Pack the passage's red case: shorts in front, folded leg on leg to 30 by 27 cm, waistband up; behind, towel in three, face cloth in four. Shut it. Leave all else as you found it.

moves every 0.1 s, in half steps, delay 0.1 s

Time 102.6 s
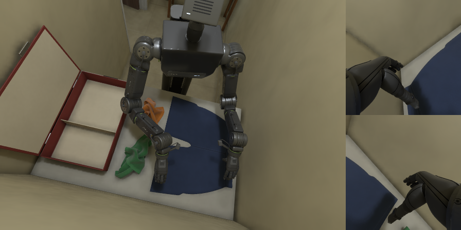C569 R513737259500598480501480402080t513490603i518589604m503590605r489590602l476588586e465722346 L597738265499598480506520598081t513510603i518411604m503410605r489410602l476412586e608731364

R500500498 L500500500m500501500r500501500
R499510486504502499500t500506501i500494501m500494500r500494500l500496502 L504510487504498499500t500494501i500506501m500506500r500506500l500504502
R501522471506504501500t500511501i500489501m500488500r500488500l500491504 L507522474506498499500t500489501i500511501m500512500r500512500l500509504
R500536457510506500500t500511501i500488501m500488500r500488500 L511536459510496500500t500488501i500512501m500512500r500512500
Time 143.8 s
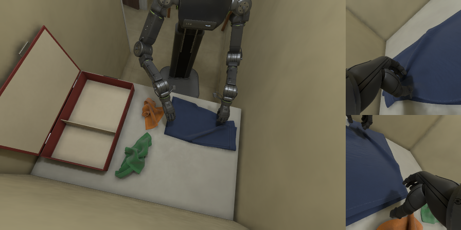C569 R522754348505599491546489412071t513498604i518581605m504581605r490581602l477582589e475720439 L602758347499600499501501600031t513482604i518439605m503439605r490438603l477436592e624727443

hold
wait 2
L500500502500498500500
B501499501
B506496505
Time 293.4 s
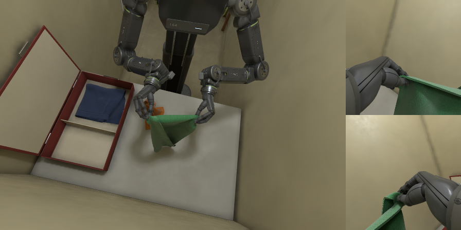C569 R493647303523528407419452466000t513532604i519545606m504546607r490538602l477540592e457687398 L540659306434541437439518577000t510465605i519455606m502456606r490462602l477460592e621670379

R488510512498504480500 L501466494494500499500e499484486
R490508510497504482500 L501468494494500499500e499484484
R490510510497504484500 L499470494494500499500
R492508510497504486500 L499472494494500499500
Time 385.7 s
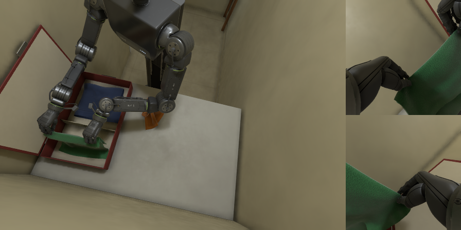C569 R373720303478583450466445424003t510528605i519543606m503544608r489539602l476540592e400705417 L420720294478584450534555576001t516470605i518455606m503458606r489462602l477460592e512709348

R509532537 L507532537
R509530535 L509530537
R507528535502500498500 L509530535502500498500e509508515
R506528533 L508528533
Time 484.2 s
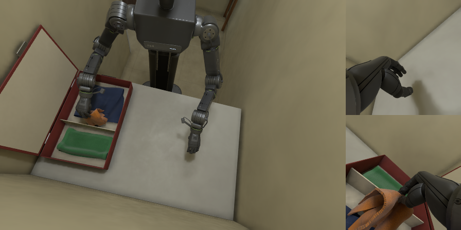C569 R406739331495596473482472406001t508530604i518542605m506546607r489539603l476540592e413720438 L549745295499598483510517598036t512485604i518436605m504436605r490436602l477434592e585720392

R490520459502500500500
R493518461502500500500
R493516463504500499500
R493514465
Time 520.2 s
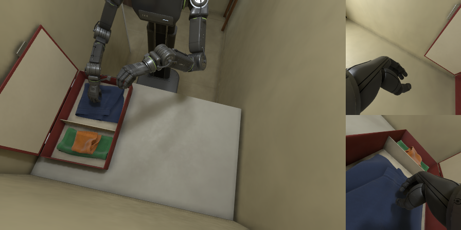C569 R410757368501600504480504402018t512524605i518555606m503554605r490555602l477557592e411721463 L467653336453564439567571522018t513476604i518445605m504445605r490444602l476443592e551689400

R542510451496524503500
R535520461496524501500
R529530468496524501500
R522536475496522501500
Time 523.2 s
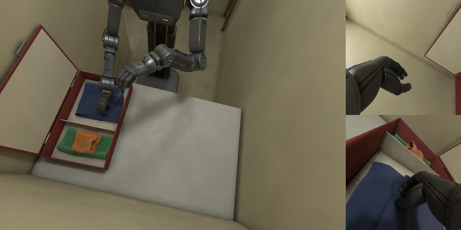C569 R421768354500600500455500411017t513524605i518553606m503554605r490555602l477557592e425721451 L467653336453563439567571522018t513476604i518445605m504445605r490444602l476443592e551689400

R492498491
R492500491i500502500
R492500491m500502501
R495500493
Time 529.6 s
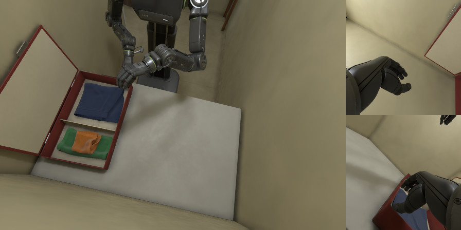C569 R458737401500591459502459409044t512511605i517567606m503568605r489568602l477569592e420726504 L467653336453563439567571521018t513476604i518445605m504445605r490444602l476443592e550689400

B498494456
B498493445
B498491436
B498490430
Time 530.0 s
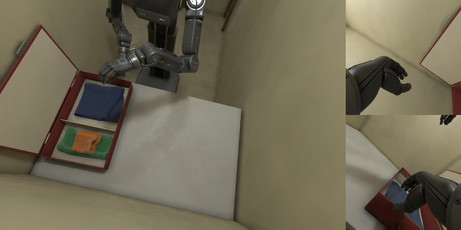C569 R448737406496591459493459409044t512511605i517567606m503568605r489568602l477569592e420726514 L450653341447563444569571515018t513476604i518445605m504445605r490444602l476443592e537689395

B497490427
B497491429
B498492434
B498493441
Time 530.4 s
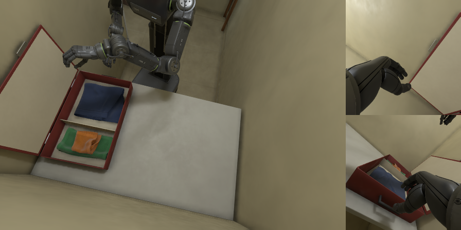C569 R424737423487591461472459413044t512511605i517567606m503568605r489568602l477569592e422726532 L411653359435564458571571498018t513476604i518445605m504445605r490444602l476443592e511689391

B498494452
B499495466
B500497481
hold
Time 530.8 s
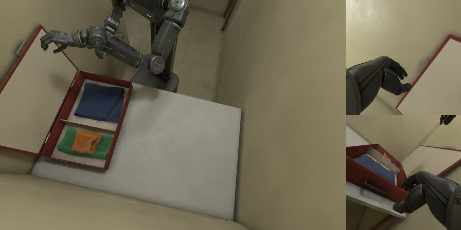C569 R412737436482591464459459418044t512511605i517567606m503568605r489568602l477569592e426726544 L389653375430564468570571488018t513476604i518445605m504445605r490444602l476443592e493689392

hold
hold
hold
hold
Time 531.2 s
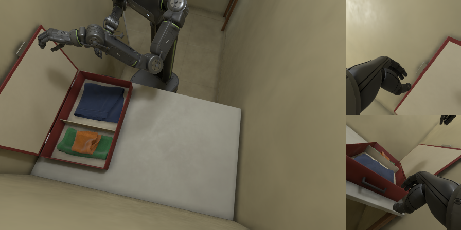C569 R411737437481591464458459419044t512511605i517567606m503568605r489568602l477569592e426726545 L388653375429563469569571487018t513476604i518445605m504445605r490444602l476443592e492689392

hold
hold
hold
L494500503
L483502505
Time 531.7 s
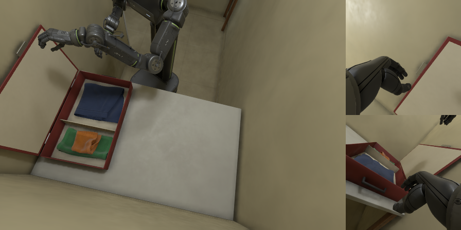C569 R411737437481591464458459419044t512511605i517567606m503568605r489568602l477569592e426726545 L388653376429563469569571487018t513476604i518445605m504445605r490444602l476443592e492689392

L471504508e484486501
L463504507e487476494
L459504508e488470490
L456506506e484468493
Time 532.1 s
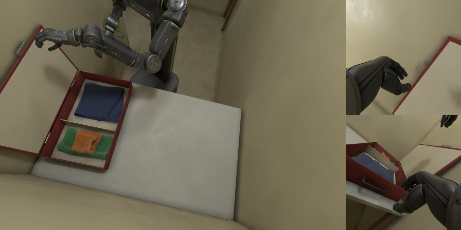C569 R411737437481591464458459419044t512511605i517567606m503568605r489568602l477569592e426726545 L384654376429564469569571487018t513476604i518445605m504445605r490444602l476443592e490687392

L456506506e478474500
L455506509e471480508
L455506509
L457506510
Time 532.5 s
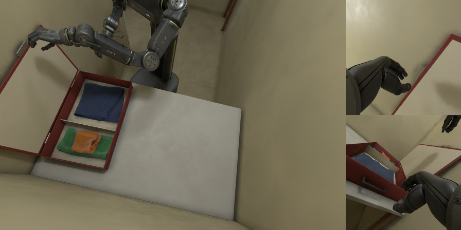C569 R411737437481591464458459419044t512511605i517567606m503568605r489568602l477569592e426726545 L377655377430564469569571487018t513476604i518445605m504445605r490444602l476443592e486683391

L463504507
L471504506
L482502503
L493500503
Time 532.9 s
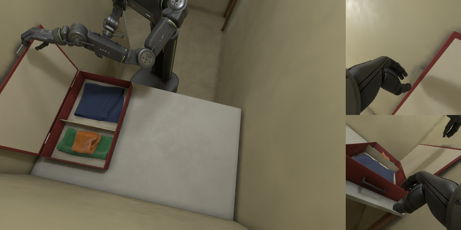C569 R411737437481591464458459419044t512511605i517567606m503568605r489568602l477569592e426726545 L370656378429564469569571487018t513476604i518445605m504445605r490444602l476443592e481681394

hold
hold
L502500502
hold
hold
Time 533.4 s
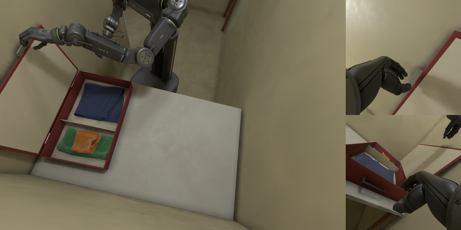C569 R411737437481591464458459419044t512511605i517567606m503568605r489568602l477569592e426726545 L368657378429563469569571487018t513476604i518445605m504445605r490444602l476443592e480681394

hold
L504498501
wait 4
L498498500
L494500501
L490500502500498500500
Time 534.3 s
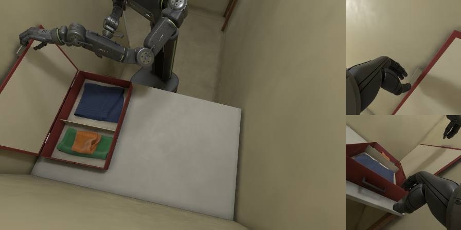C569 R411737437481591464458459419044t512511605i517567606m503568605r489568602l477569592e426726545 L368657378429563469569571487018t513476604i518445605m504445605r490444602l476443592e480681394

L488500502
L489500504
L488502502
L488502502
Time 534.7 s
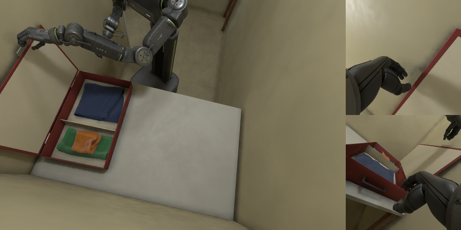C569 R411737437481591464458459419044t512511605i517567606m503568605r489568602l477569592e426726545 L366657378430564468570571488018t513476604i518445605m504445605r490444602l476443592e479680395

L488502502
L488502502
L490502502
L490500502
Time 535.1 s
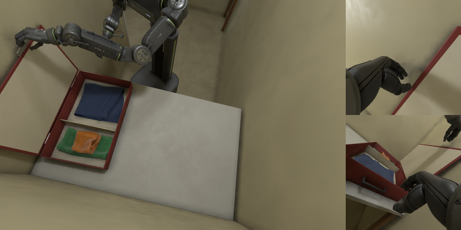C569 R411737437481591464458459419044t512511605i517567606m503568605r489568602l477569592e426726545 L364658379430564468570571488018t513476604i518445605m504445605r490444602l476443592e477679396

L488500502
L488500502
L488502502
L488502502
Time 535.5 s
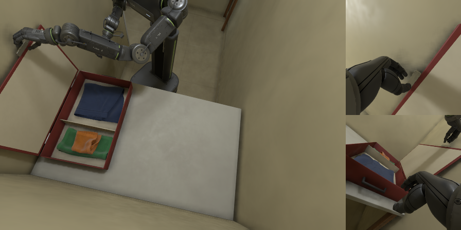C569 R411737437481591464458459419044t512511605i517567606m503568605r489568602l477569592e426726545 L362658379430564468570571488018t513476604i518445605m504445605r490444602l476443592e475678397

L490502502
L492502501
L496504503
L498506502
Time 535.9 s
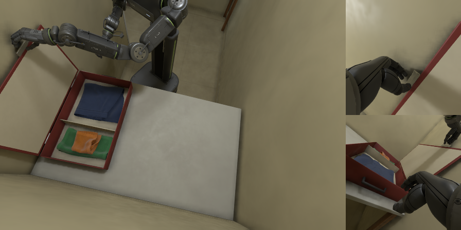C569 R411737437481591464458459419044t512511605i517567606m503568605r489568602l477569592e426726545 L359659379430564468570571488018t513476604i518445605m504445605r490444602l476443592e474678398

L500508502
L502510502
L502512502
L504514501
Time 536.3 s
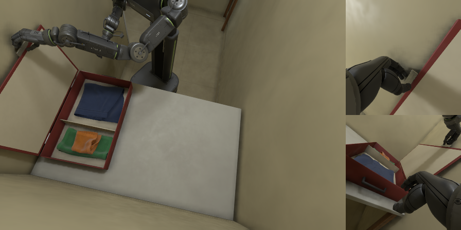C569 R411737437481591464458459419044t512511605i517567606m503568605r489568602l477569592e426726545 L359660379430564468570571488018t513476604i518445605m504445605r490444602l476443592e473678399

L504514501
L502498502
hold
Li500504500
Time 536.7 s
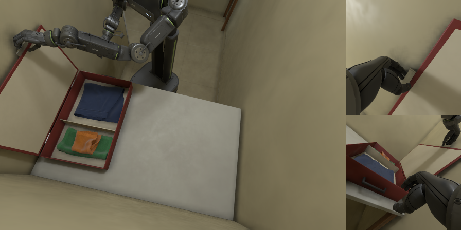C569 R411737437481591464458459419044t512511605i517567606m503568605r489568602l477569592e426726545 L359661379430563468569571488020t513476604i518443605m504445605r490444602l476443592e474679399

hold
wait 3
L504500499
L506500499i500502499
L508500499
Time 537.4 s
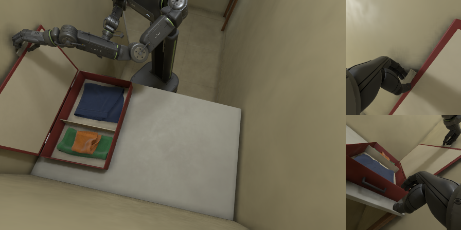C569 R411737437481591464458459419044t512511605i517567606m503568605r489568602l477569592e426726545 L359661379430563468570571488019t513476604i518445606m504445605r490444602l476443592e474679399

L510500500i500503499
L512500500
L514500499
L514502497
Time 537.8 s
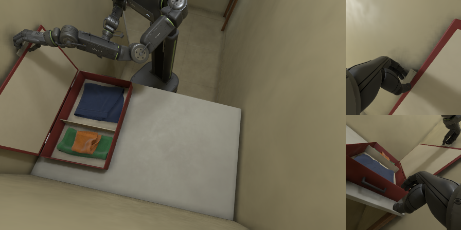C569 R411737437481591464458459419044t512511605i517567606m503568605r489568602l477569592e426726545 L360661379430563468569571488019t513476604i518444605m504445605r490444602l476443592e474679398

L514502497
L514500497
L514500499i500504499
L514502497i500505499
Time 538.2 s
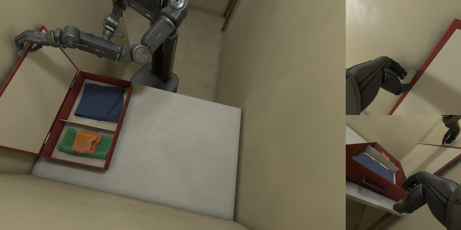C569 R411737437481591464458459419044t512511605i517567606m503568605r489568602l477569592e426726545 L362661378430563468569571488019t513476604i518444605m504445605r490444602l476443592e476680397

L514502497
L514500497
L514500497i500506499
L514502497
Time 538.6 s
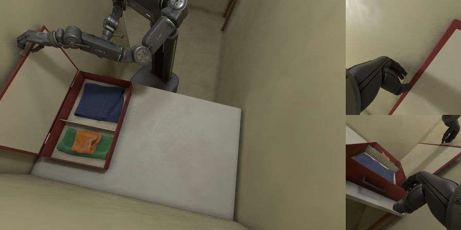C569 R411737437481591464458459419044t512511605i517567606m503568605r489568602l477569592e426726545 L364661378430563468569571488019t513476604i518444605m504445605r490444602l476443592e477681397

L514502497i500506499
L512502500
L512502498i500507499
L510502498500500498500
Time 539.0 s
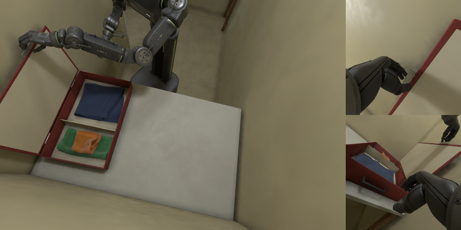C569 R411737437481591464458459419044t512511605i517567606m503568605r489568602l477569592e426726545 L365661378429563468569571488019t513476604i518444606m504445605r490444602l476443592e479682396

L510502498
Li500507498
hold
hold
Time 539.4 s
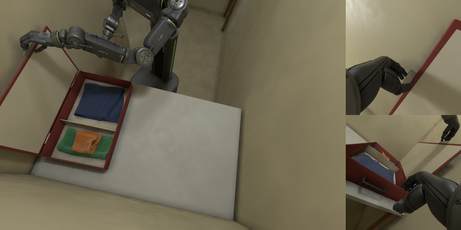C569 R411737437481591464458459419044t512511605i517567606m503568605r489568602l477569592e426726545 L367660378430563468570571488019t513476604i518445606m504445605r490444602l476443592e480682395

hold
L502504500
L506504499
L510502498
L514502497
L516504497500502500500
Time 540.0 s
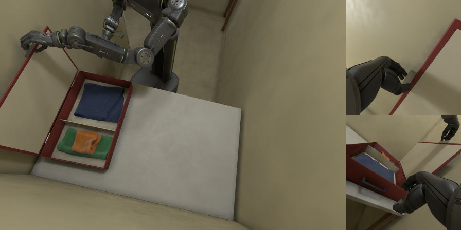C569 R411737437481591464458459419044t512511605i517567606m503568605r489568602l477569592e426726545 L367660377430563468570571488018t513476604i518446605m504445605r490444602l476443592e480682395

L518504497
L518504497
L520504496i500505498
L520504498
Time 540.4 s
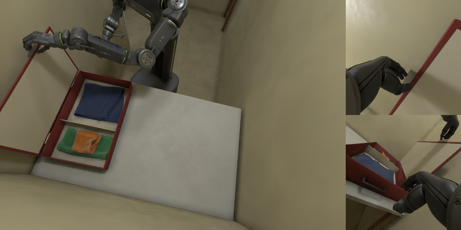C569 R411737437481591464458459419044t512511605i517567606m503568605r489568602l477569592e426726545 L370660377429563468569571487018t513476604i518446605m504445605r490444602l476443592e482683394

L522504496
L522504496i500504499
L524504497
L524504497i500503500
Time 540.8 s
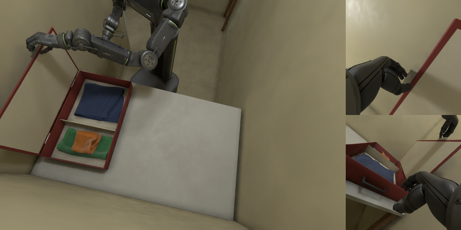C569 R411737437481591464458459419044t512511605i517567606m503568605r489568602l477569592e426726545 L373660376429563468569571487018t513476604i518446604m504445605r490444602l476443592e485684393

L524504497
L524504496
L524504496
L524504496
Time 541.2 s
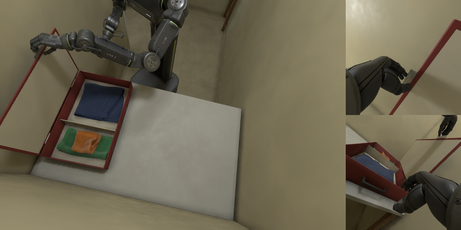C569 R411737437481591464458459419044t512511605i517567606m503568605r489568602l477569592e426726545 L377661376429563468569571487018t513476604i518446605m504445605r490444602l476443592e488686392

L522504498
L520504496i500503500
L520504496
L520504496i500502500
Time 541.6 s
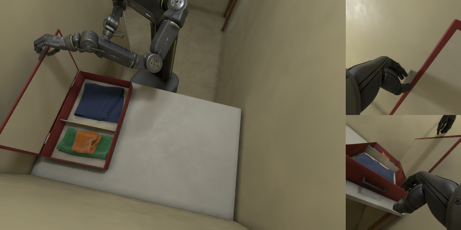C569 R411737437481591464458459419044t512511605i517567606m503568605r489568602l477569592e426726545 L380661375429563468569571487018t513476604i518446605m504445605r490444602l476443592e491687391

L518504497
L516504497
L514504497
L512504498
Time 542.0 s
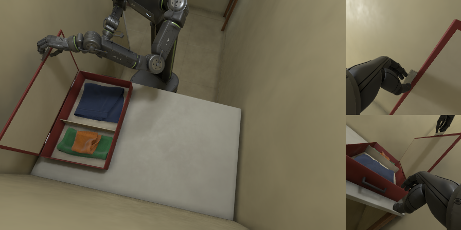C569 R411737437481591464458459419044t512511605i517567606m503568605r489568602l477569592e426726545 L383661374429563468569571487018t513476604i518446606m504445605r490444602l476443592e494687390

Li499501499
Li500499500
Li500498500
L503500504i500498500
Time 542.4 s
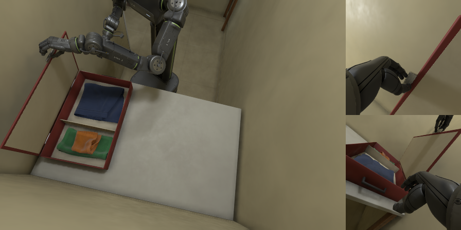C569 R411737437481591464458459419044t512511605i517567606m503568605r489568602l477569592e426726545 L384662374430564468570571487018t513477604i518447605m504445605r490444602l476443592e495688390

hold
L503502504i500499500
hold
hold
hold
